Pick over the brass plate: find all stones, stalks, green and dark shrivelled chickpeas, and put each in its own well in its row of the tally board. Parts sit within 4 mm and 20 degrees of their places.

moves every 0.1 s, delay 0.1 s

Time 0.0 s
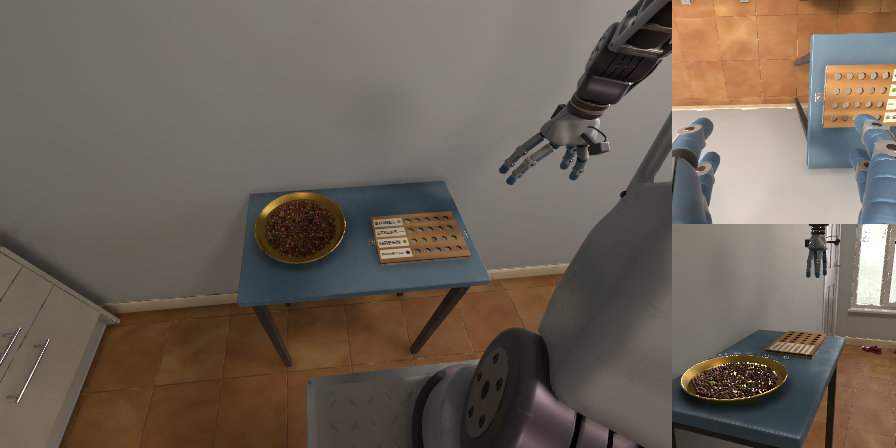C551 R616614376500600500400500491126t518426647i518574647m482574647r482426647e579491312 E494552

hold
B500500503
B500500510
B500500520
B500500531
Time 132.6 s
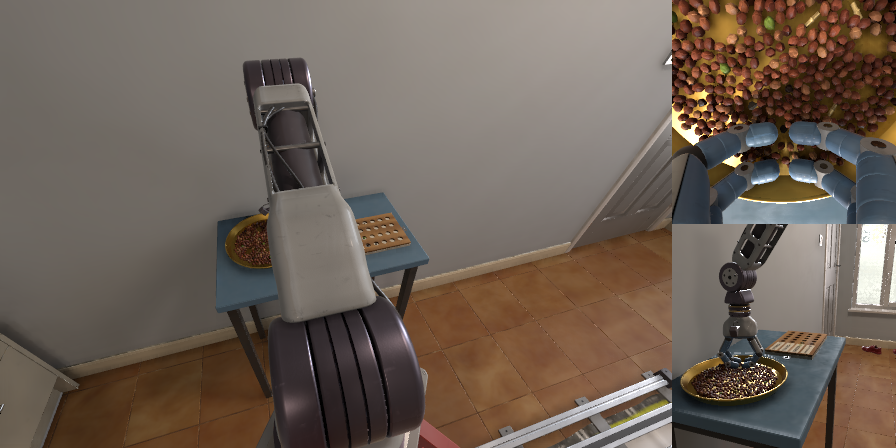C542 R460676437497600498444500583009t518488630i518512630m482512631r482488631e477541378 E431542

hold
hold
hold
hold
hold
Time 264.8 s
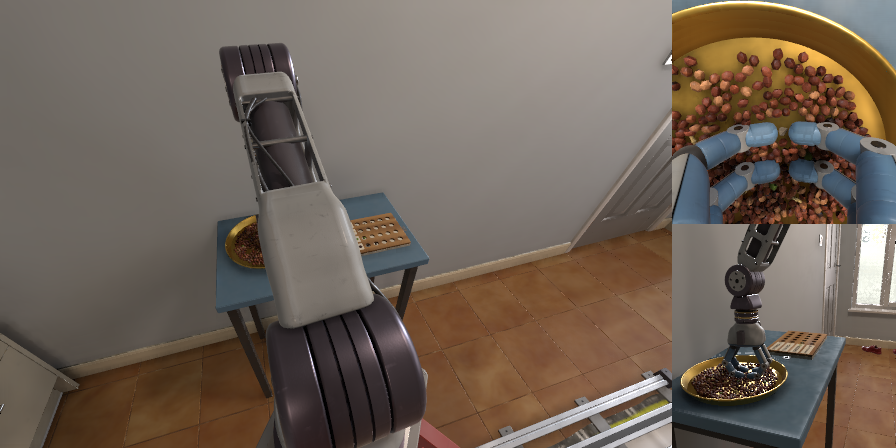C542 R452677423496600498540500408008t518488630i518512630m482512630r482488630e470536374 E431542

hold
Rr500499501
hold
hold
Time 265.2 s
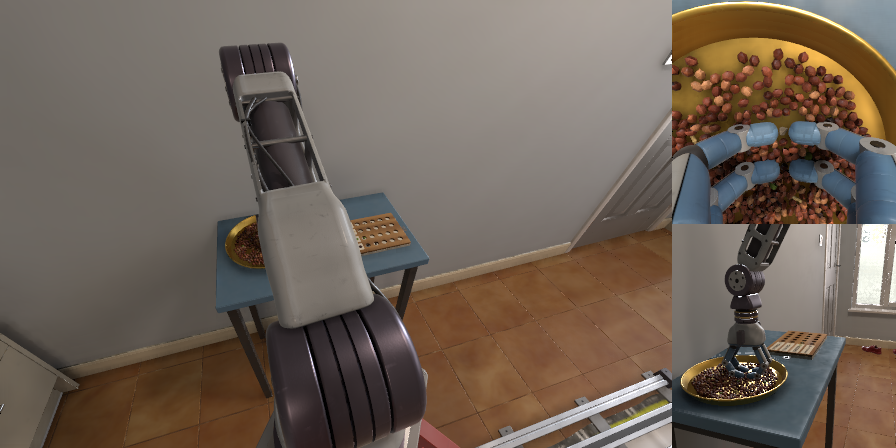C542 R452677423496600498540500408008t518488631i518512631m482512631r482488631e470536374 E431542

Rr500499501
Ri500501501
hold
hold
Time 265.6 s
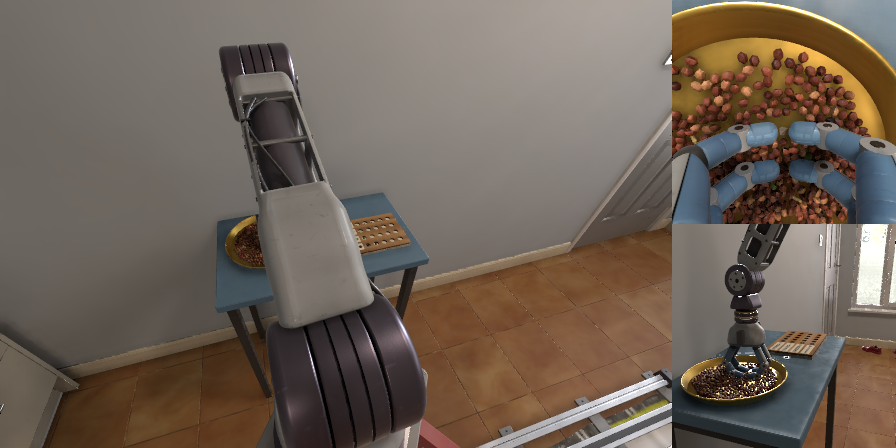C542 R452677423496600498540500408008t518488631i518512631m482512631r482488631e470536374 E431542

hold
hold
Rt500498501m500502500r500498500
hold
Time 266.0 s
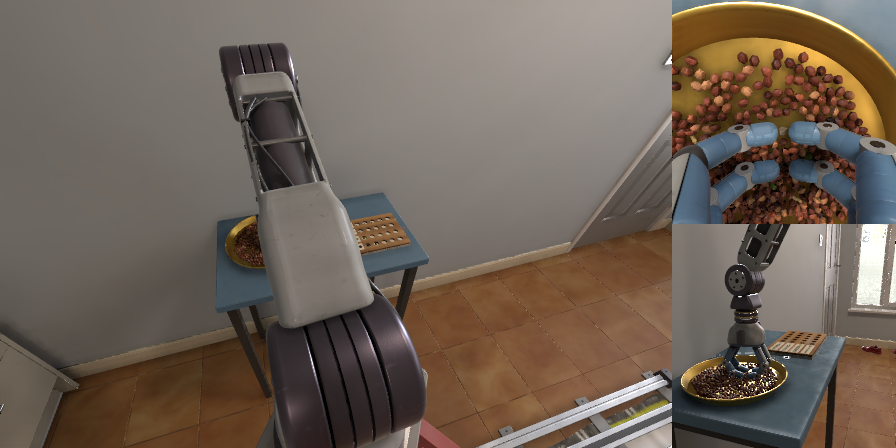C542 R452677423496600498540500408008t518488631i518512631m482512631r482488631e470536374 E431542

hold
hold
Rm500500501r500500501
hold
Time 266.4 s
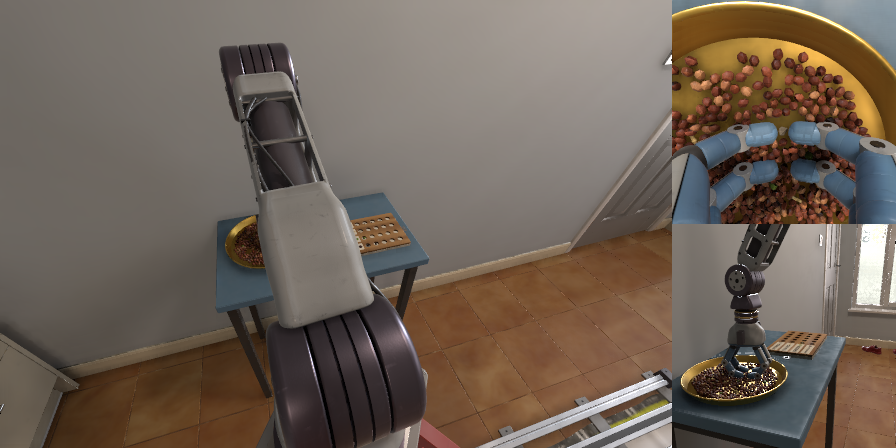C542 R452677423496600498540500408009t518487630i518512631m482513630r482487630e470536374 E431542

hold
hold
Rt500499502
hold
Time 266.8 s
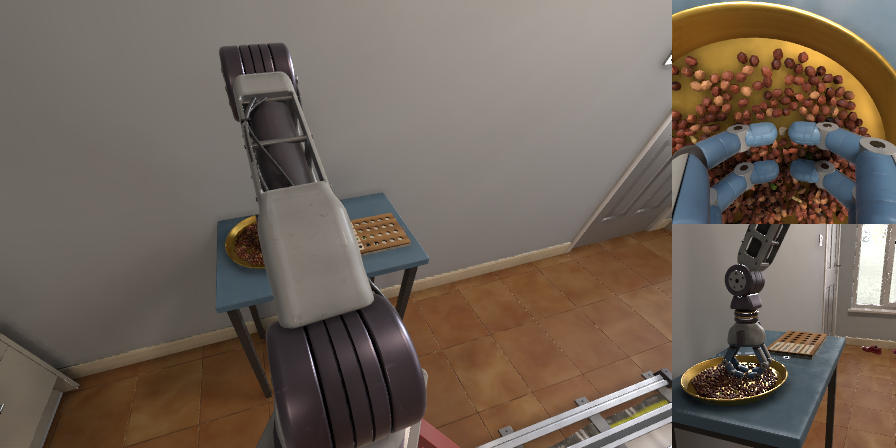C542 R452677423496600498540500408009t518487630i518512631m482513631r482487631e470536374 E431542

Ri500502501
hold
hold
Rm500499500
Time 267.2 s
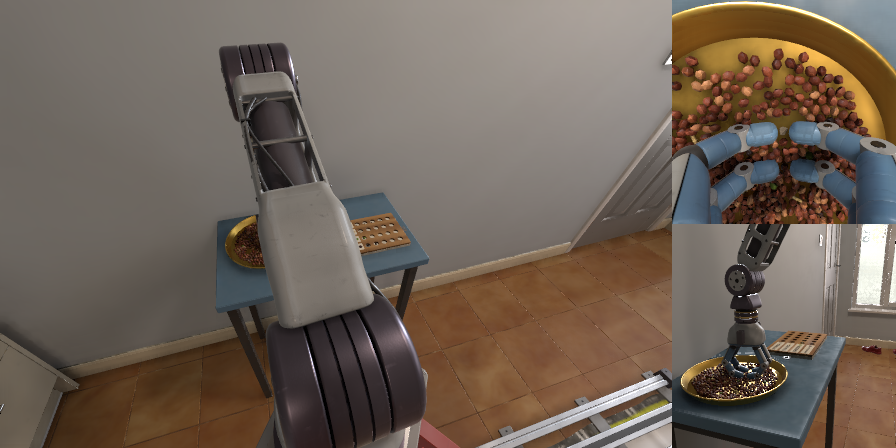C542 R452677423496600498540500408009t518488631i518512631m482513631r482487631e470536374 E431542

Rr500501500
hold
hold
R500502499t500501500i500499500m500498500r500502500
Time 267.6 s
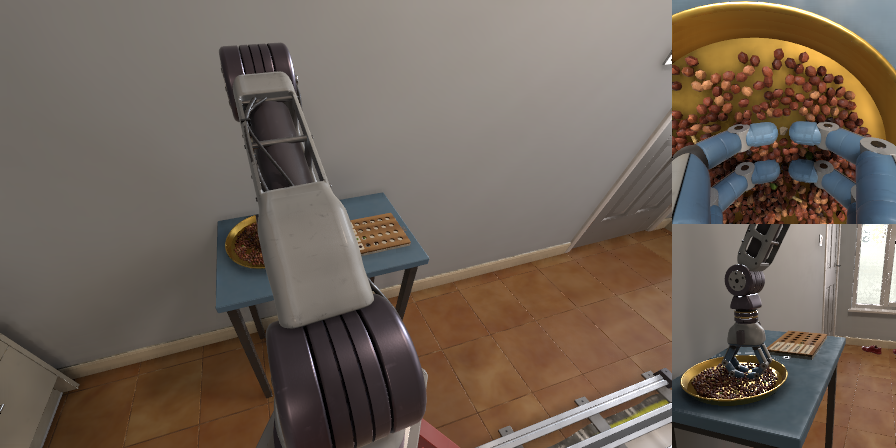C542 R452677423496600498540500408009t518488631i518512631m482512631r482488631e470536374 E431542

Rt500504500i500495500m500495500r500505500
Rt500505500
Rt500504500i500495500m500495500r500505500
Rt500499500i500499500m500495500r500505500
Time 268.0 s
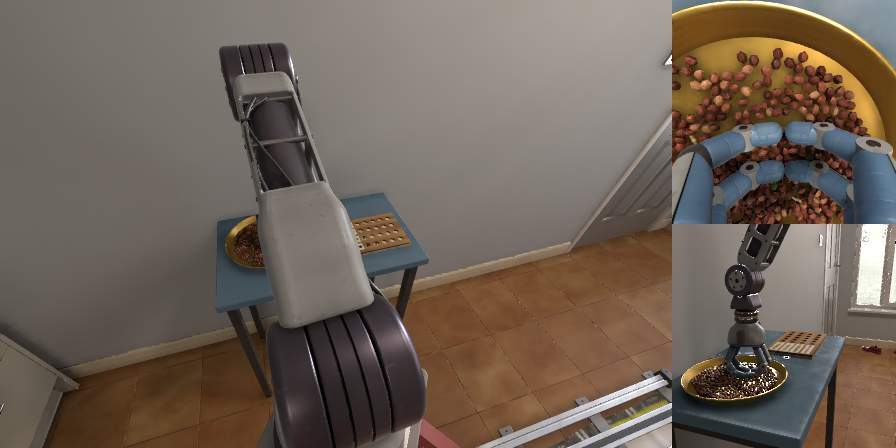C542 R452677423496600498540500408002t518492630i518509631m482507630r482493630e470536374 E431542

Ri500500499m500495500r500505500
Rm500495500r500505500
Ri500499499m500498499r500501499
Rt500502500i500496499m500496497r500504497
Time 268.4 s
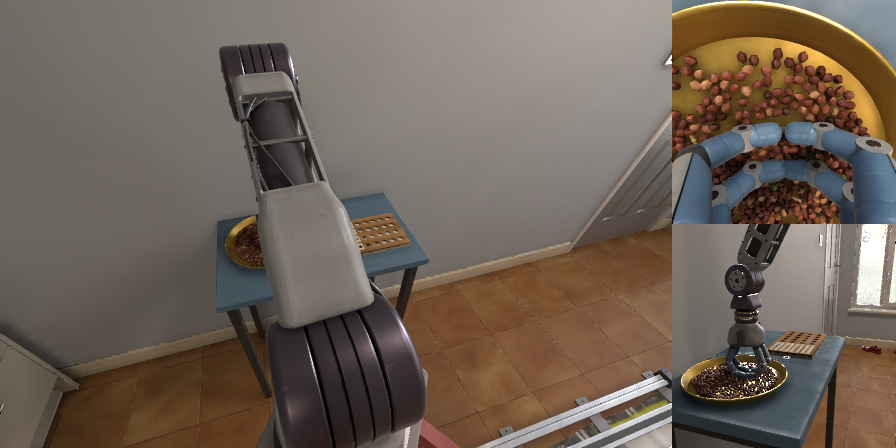C542 R452677423496600498540500408002t518491630i518509630m482506632r482495632e470535374 E431542

hold
hold
hold
hold
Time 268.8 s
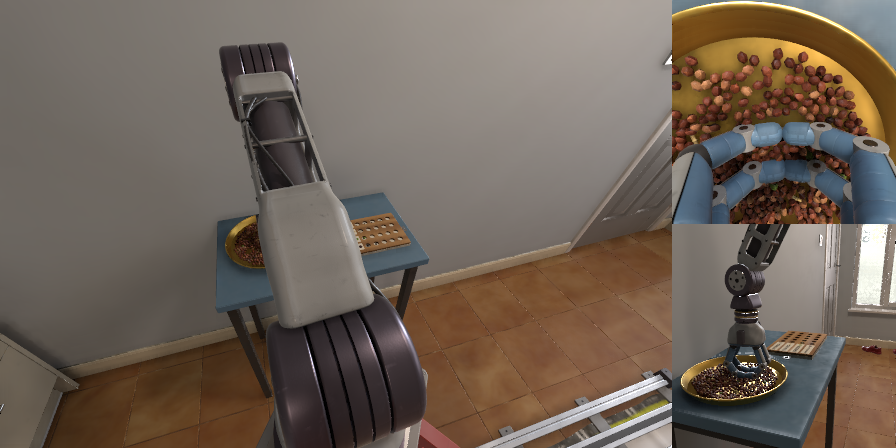C542 R452677423496600498540500408000t518492630i518506629m482506631r482495631e470535374 E431542

hold
hold
hold
hold
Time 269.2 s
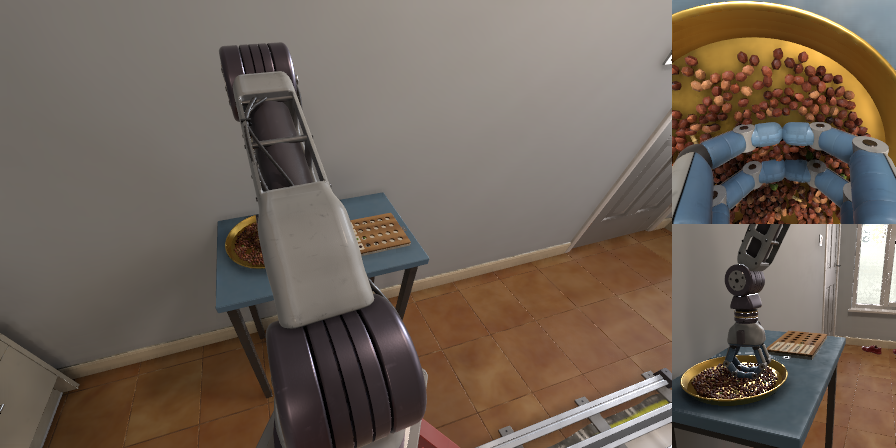C542 R452677423496600498540500408000t518492630i518506629m482506631r482495631e470535374 E431542

hold
hold
hold
hold
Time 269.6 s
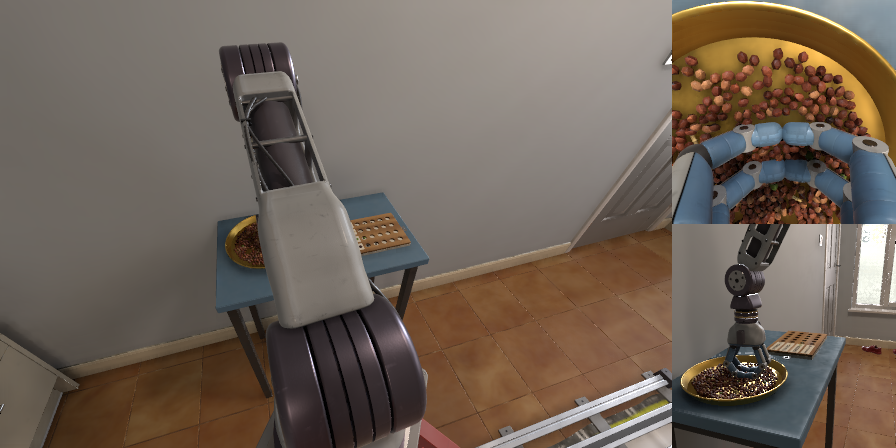C542 R452677423496600498540500408000t518492630i518506629m482506631r482495631e470535374 E431542

hold
hold
hold
hold
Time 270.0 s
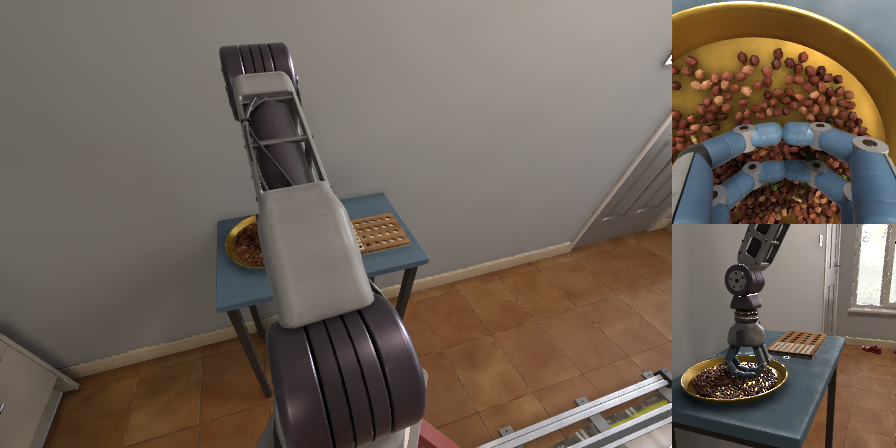C542 R452677423496600498540500408000t518492630i518506629m482506631r482495631e470535374 E431542

hold
hold
hold
hold
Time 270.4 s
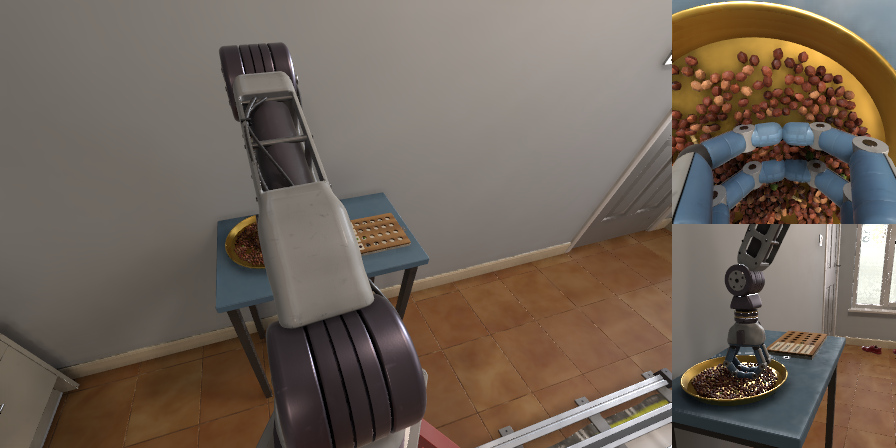C542 R452677423496600498540500408000t518492630i518506629m482506631r482495631e470535374 E431542

hold
hold
hold
hold
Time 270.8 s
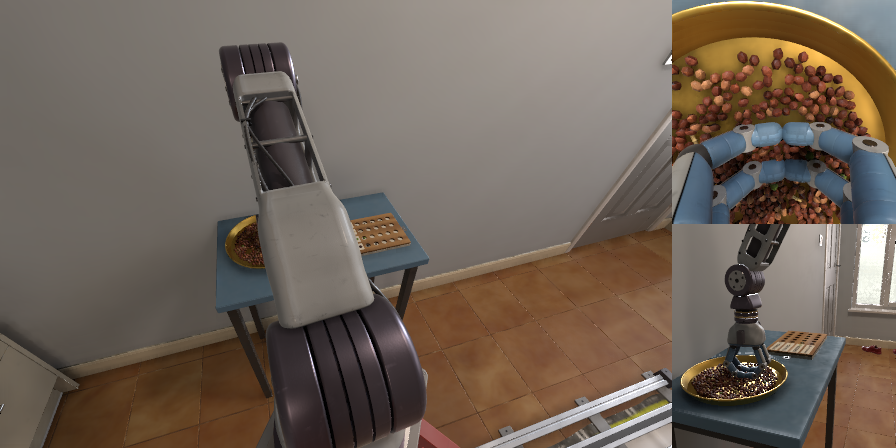C542 R452677423496600498540500408000t518492630i518506629m482506631r482495631e470535374 E431542

hold
hold
hold
hold
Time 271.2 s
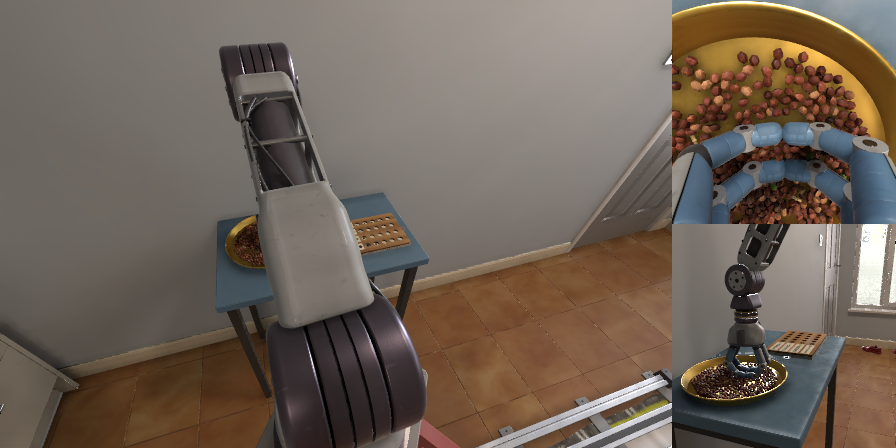C542 R452677423496600498540500408000t518492630i518506629m482506631r482495631e470535374 E431542

hold
hold
hold
R500501499i500499500m500497498r500503498
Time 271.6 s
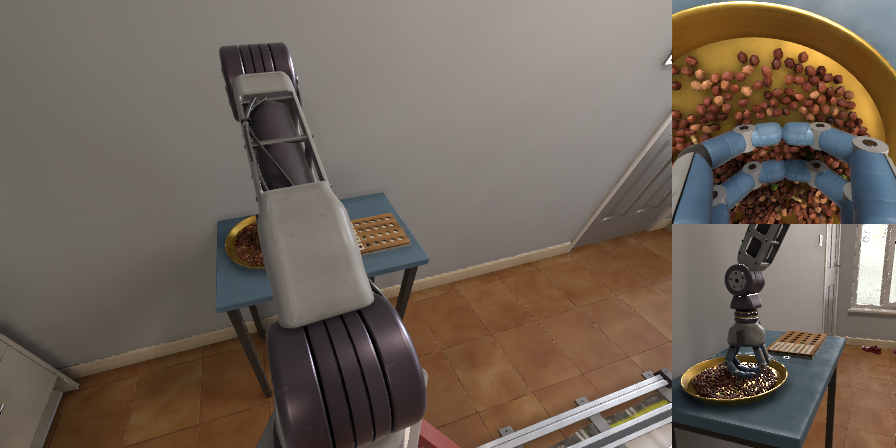C542 R452677423496600498540500408000t518492630i518506629m482506631r482495631e470535374 E431542

Rt500498500i500502501m500501499r500499499
Rt500496501i500505501m500505500r500495500
R500501500i500506501m500506500r500494500
Rt500496501i500506501m500506500r500494501
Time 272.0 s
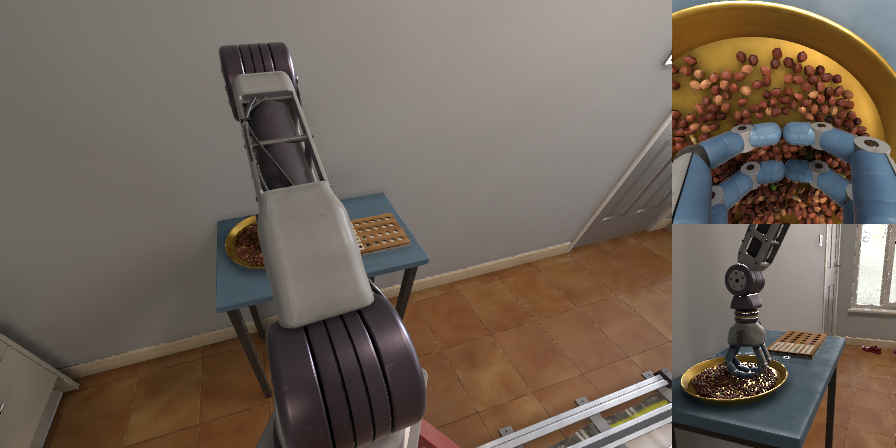C542 R452677423496600498540500408003t518490630i518509630m482508630r482492630e470535374 E431542

Ri500503500m500505500r500495500
Ri500501500r500496500
hold
Rr500498501
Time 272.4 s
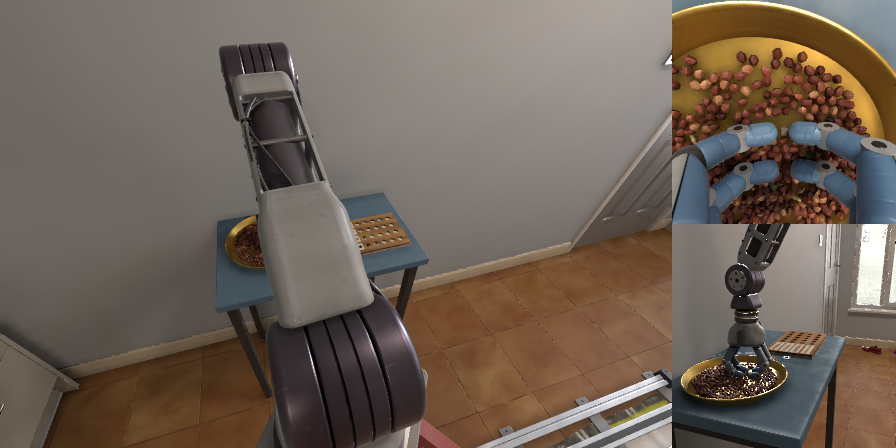C542 R452677423496600498540500408009t518487630i518512630m482513630r482487630e470535374 E431542

Rr500499501
Rm500500501r500500501
hold
Rm500499501r500501501
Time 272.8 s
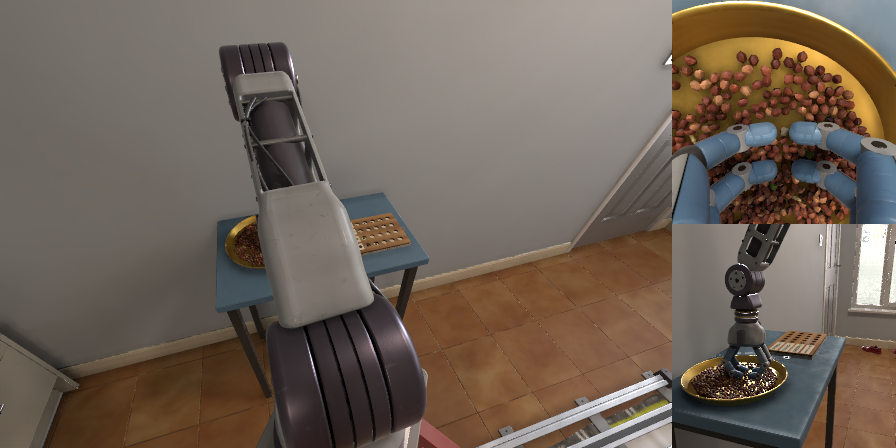C542 R452677423496600498540500408010t518487630i518512630m482514630r482486631e470535374 E431542

Rt500500501
hold
Rr500501500
hold
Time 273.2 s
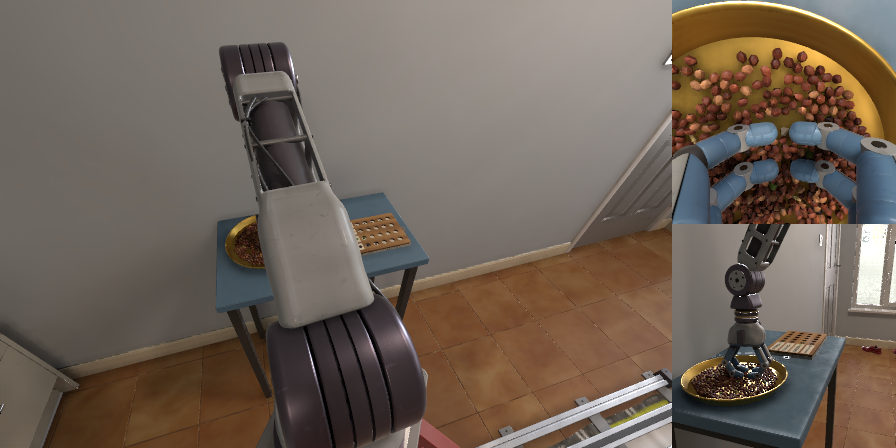C542 R452677423496600498540500408009t518488631i518512630m482513631r482487631e470535374 E431542

hold
hold
Rm500499500
hold
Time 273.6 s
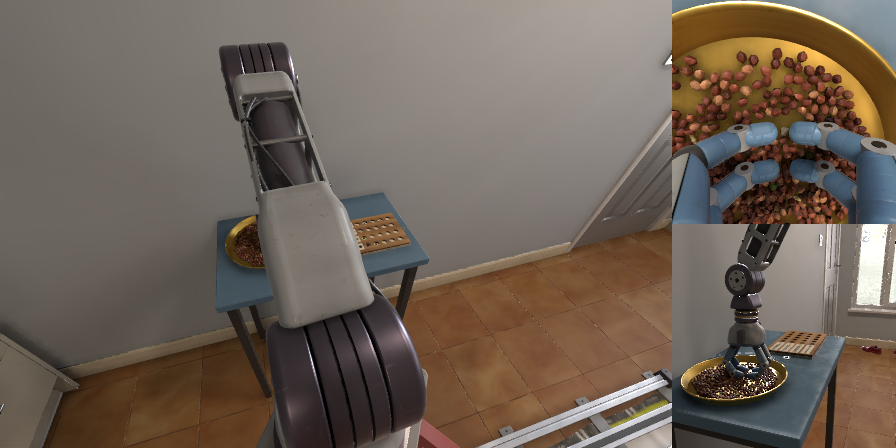C542 R452677423496600498540500408009t518488631i518512630m482513631r482488631e470535374 E431542

hold
hold
hold
Rm500501500
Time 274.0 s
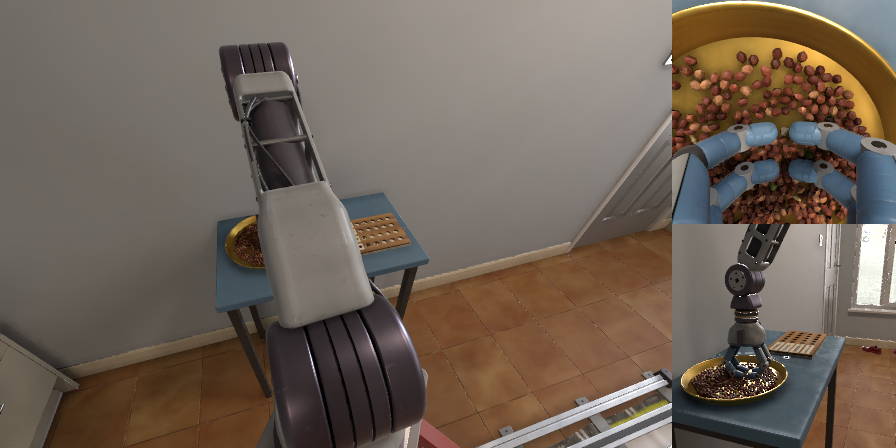C542 R452677423496600498540500408009t518488631i518512630m482511631r482488631e470535374 E431542

Rt500501500
hold
hold
Rt500499500
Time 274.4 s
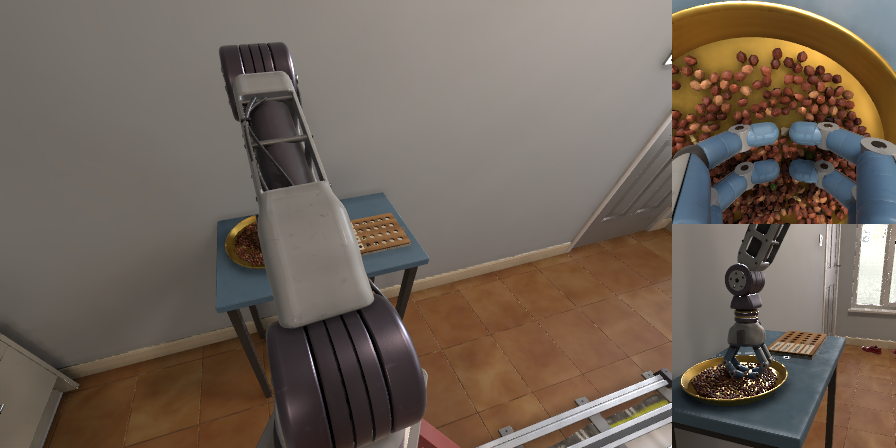C542 R452677423496600498540500408008t518489630i518512630m482512630r482488631e470535374 E431542

hold
Rt500499501
Rt500499501
hold
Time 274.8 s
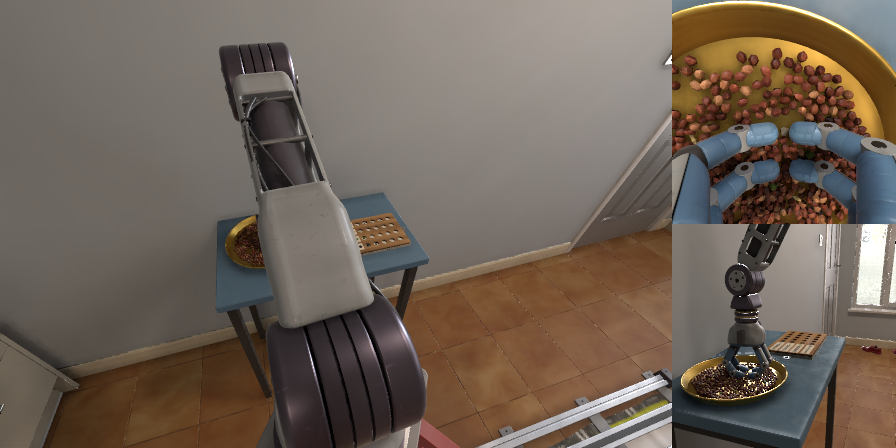C542 R452677423496600498540500408009t518488630i518512630m482512630r482488631e470535374 E431542

hold
hold
hold
hold
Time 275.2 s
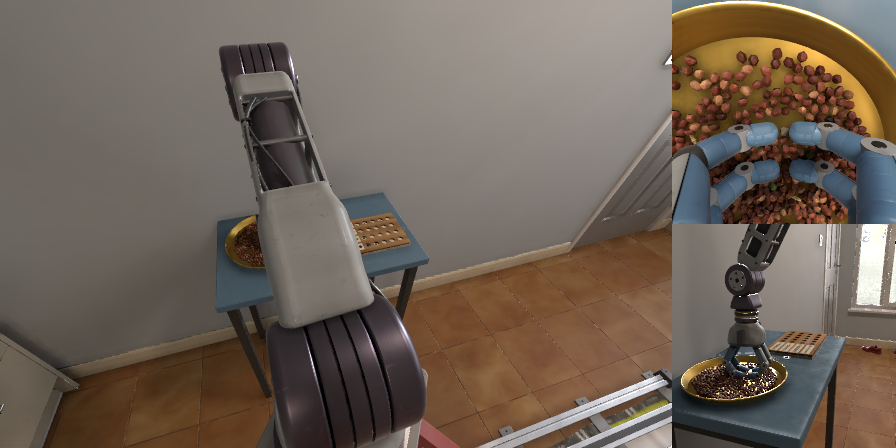C542 R452677423496600498540500408009t518488631i518512630m482512630r482488631e470535374 E431542

Rt500499501r500499500
R500500499
R500501498
hold
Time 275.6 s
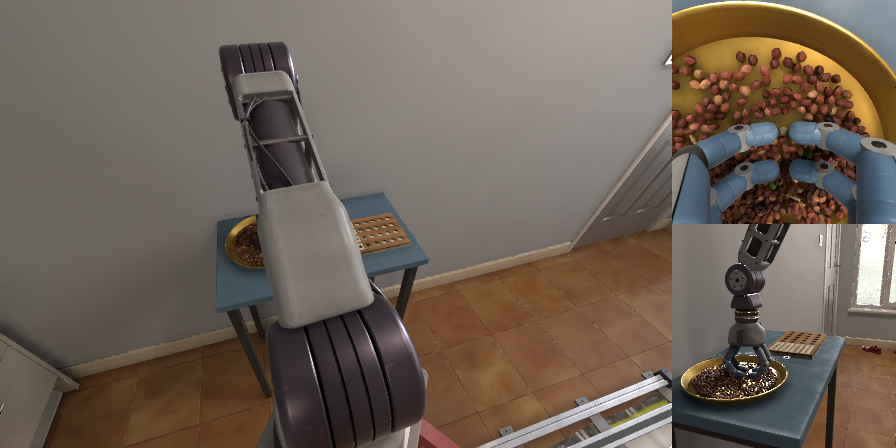C542 R452677423496600498540500408009t518488631i518512630m482512630r482488631e470535374 E431542

R500502500
Rm500501501
Rt500501500i500499500m500499500r500501500
Rt500505500i500495500m500495500r500505500
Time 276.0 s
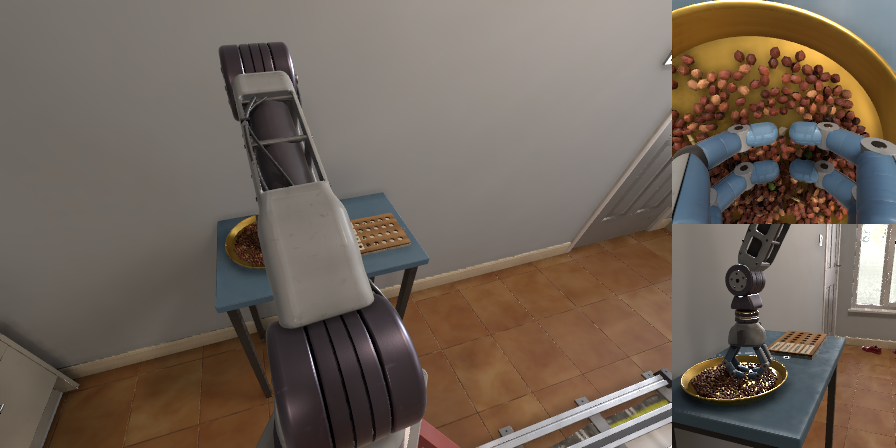C542 R452677423496600498540500408009t518488631i518512630m482512631r482487630e470535374 E431542

hold
Rt500504500i500496500m500495500r500505500
Rt500499500i500500501m500495500r500504500
R500502500m500495500r500505500
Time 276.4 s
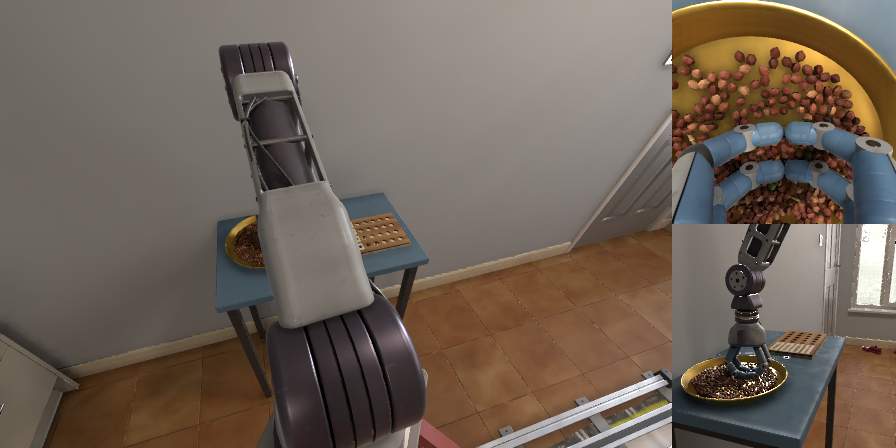C542 R452677423496600498540500408001t518492631i518509630m482507630r482493630e470535374 E431542

Ri500501500m500495500
Rm500495500r500505500
Rr500506499
Rt500501500i500497499m500496498r500504498
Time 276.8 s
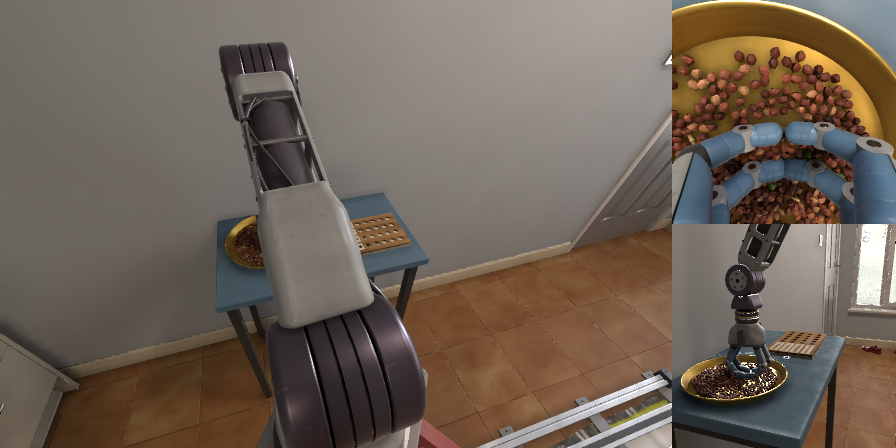C542 R452677423496600498540500408002t518491630i518510630m482505632r482494632e470535374 E431542

Ri500496498m500495496r500505496
Rt500502499
Rr500505497
Rt500501500i500499500
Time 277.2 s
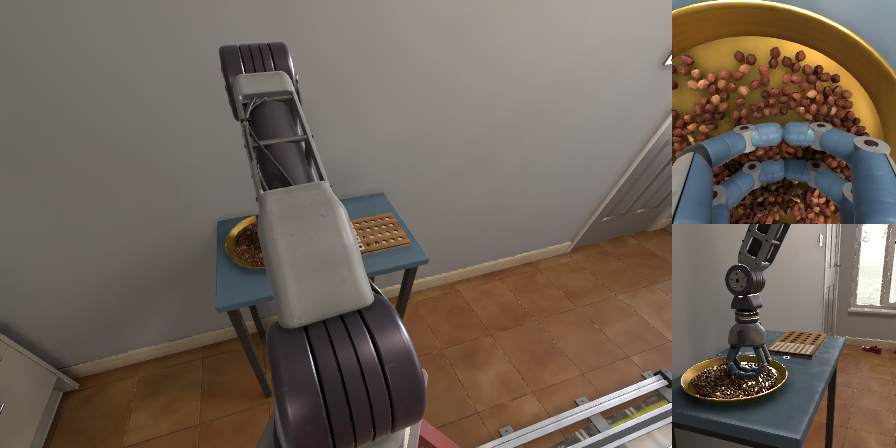C542 R452677423496600498540500408000t518492629i518507629m482505631r482494631e470535374 E431542

hold
hold
hold
R500501500
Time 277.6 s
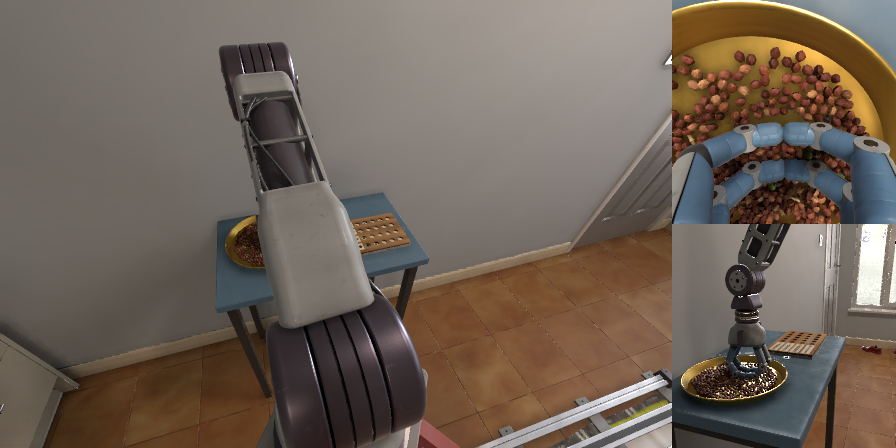C542 R452677423496600498540500408000t518493629i518507629m482505631r482494631e470535374 E431542

R500500500t500499500i500500501m500497498r500503498
Rt500497501i500503501m500502499r500498499
Rt500496501i500505501m500506499r500494499
Rt500496501m500506500r500494500
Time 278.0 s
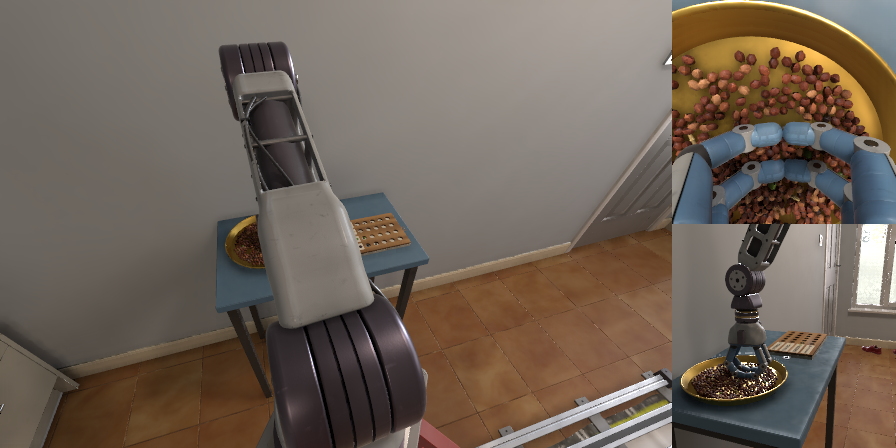C542 R452677423496600498540499408001t518491630i518508630m482507631r482493630e470535374 E431542

Rt500497501m500506501r500494501
Rt500497501m500505501r500497501
Rr500499500
hold
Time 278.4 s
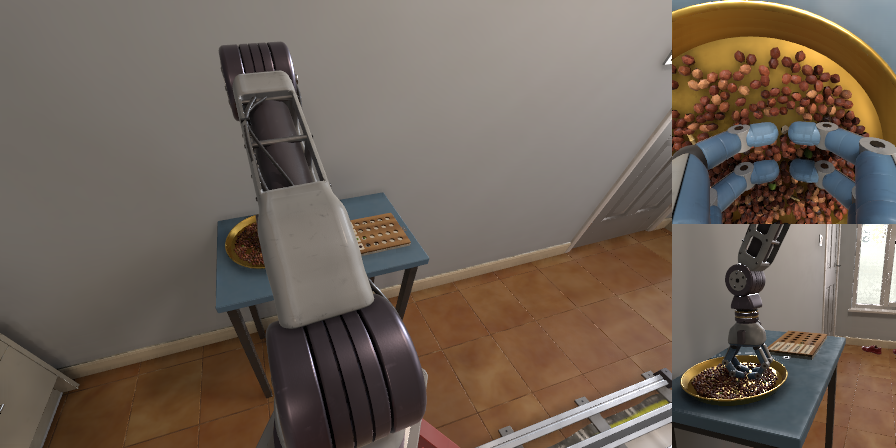C542 R452677423496600498540499408008t518488631i518512630m482513631r482487631e470535374 E431542

Rm500501500
hold
hold
Rm500499500
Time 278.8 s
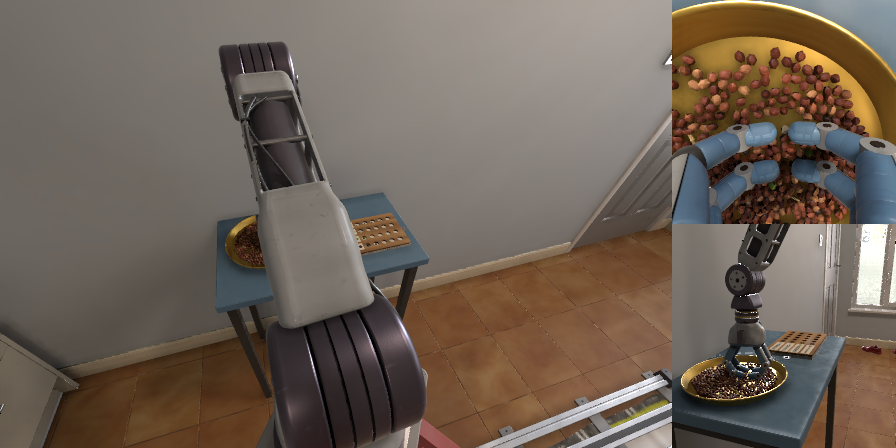C542 R452677423496600498540500408009t518487631i518512630m482514631r482488630e470535374 E431542

hold
Rt500500501
Rm500499500
Rt500501500
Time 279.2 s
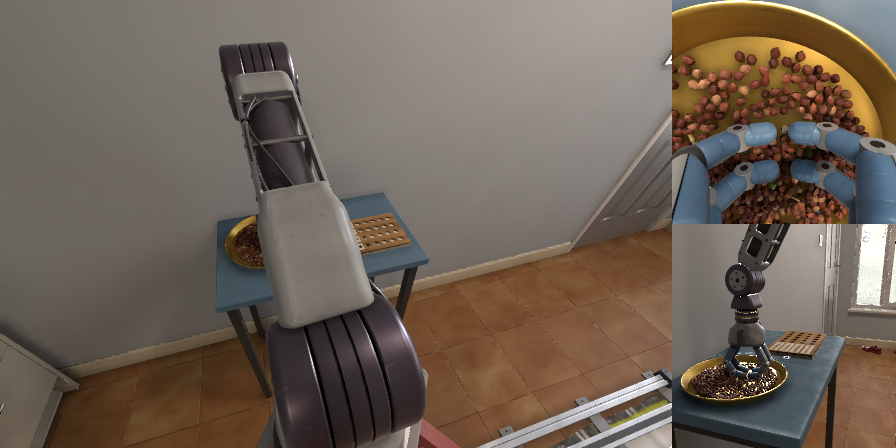C542 R452677423496600498540500408009t518487631i518512630m482513630r482488630e470535374 E431542

hold
hold
hold
hold
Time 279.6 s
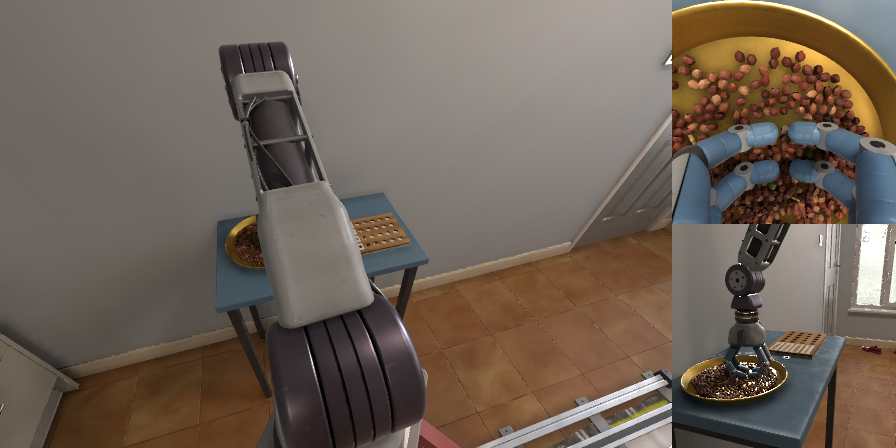C542 R452677423496600498540500408008t518488630i518512630m482512630r482488630e470535374 E431542

hold
hold
hold
Rt500499501m500500501
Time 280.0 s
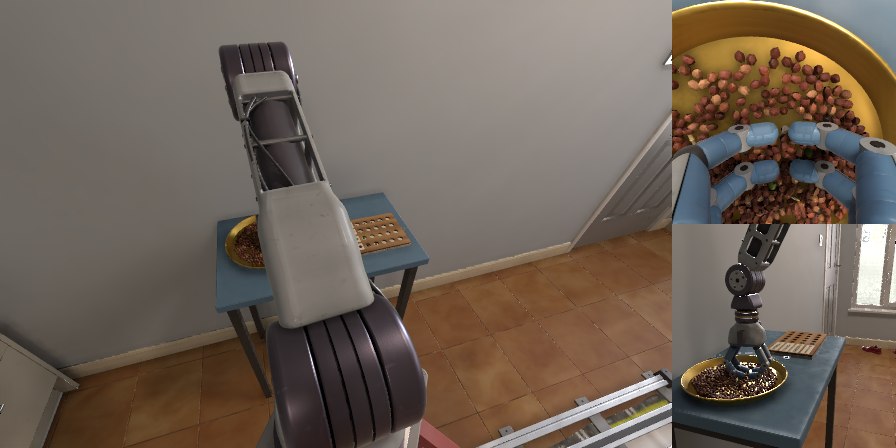C542 R452677423496600498540499408008t518488630i518512630m482512630r482488630e470535374 E431542

hold
hold
hold
hold
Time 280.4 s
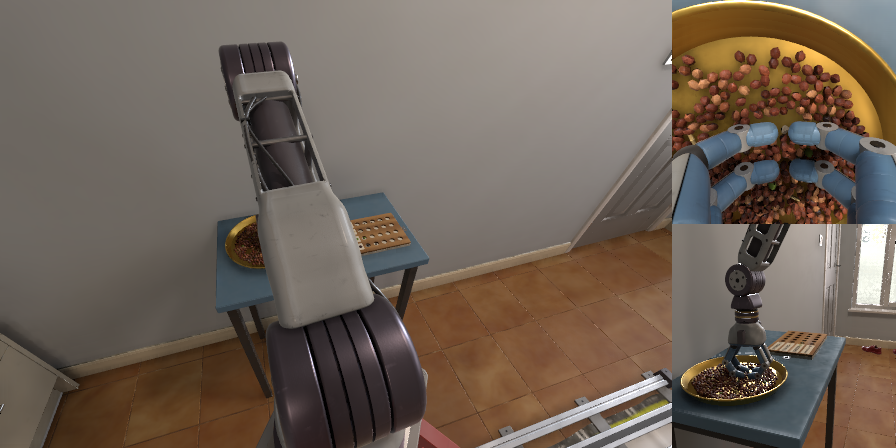C542 R452677423496600498540499408008t518488631i518512630m482512631r482488630e470535374 E431542

hold
Rt500499500
hold
hold
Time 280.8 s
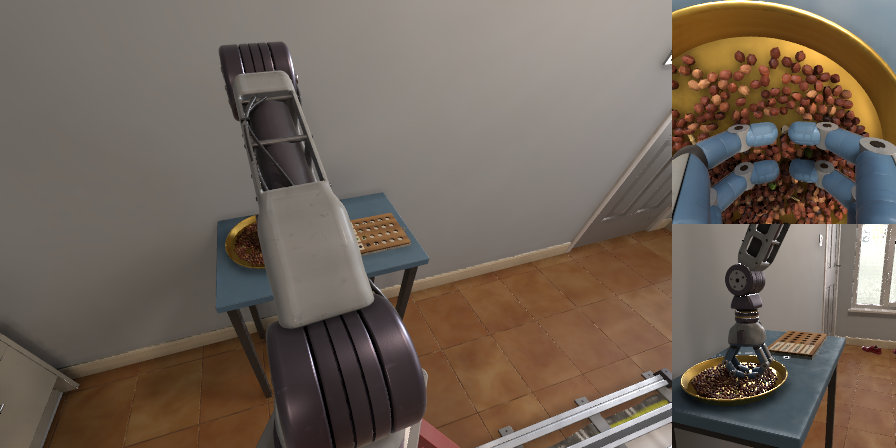C542 R452677423496600498540500408008t518488631i518512630m482512631r482488630e470535374 E431542

hold
hold
hold
hold
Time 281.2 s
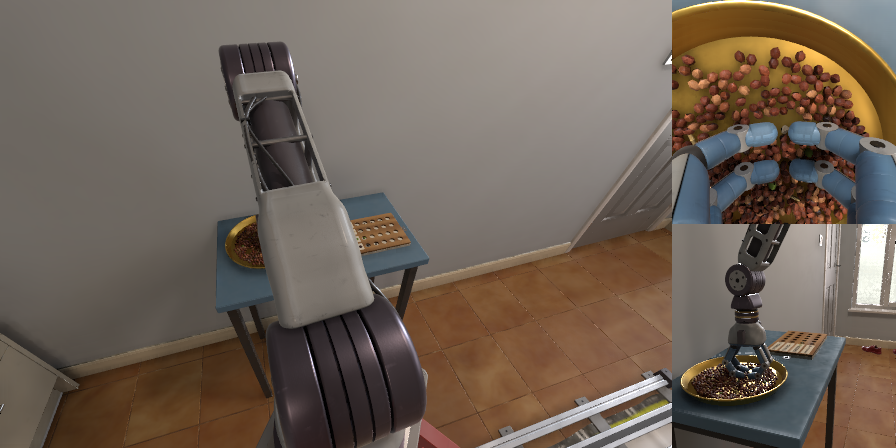C542 R452677423496600498540499408008t518487630i518512630m482512631r482488630e470535374 E431542

Rt500500501
hold
R501500499
R501501498
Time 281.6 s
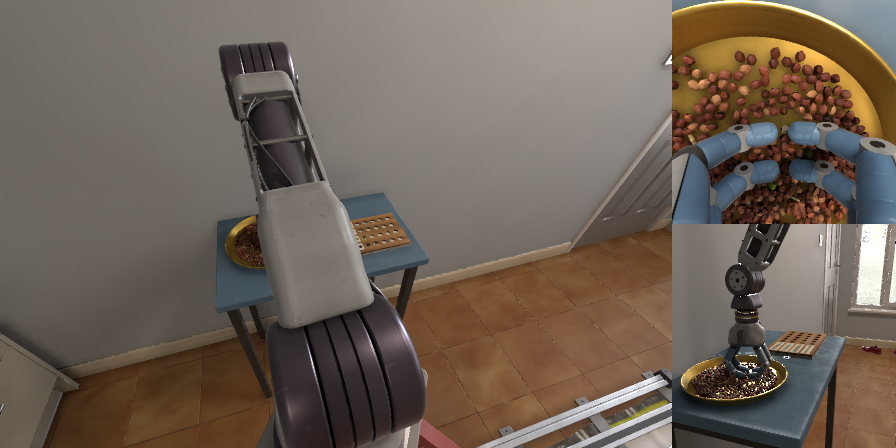C542 R452677423496600498540499408008t518488631i518512630m482512631r482488630e470535374 E431542

R501502499
R500503500m500500499
hold
Rt500503500i500497500m500496499r500503500
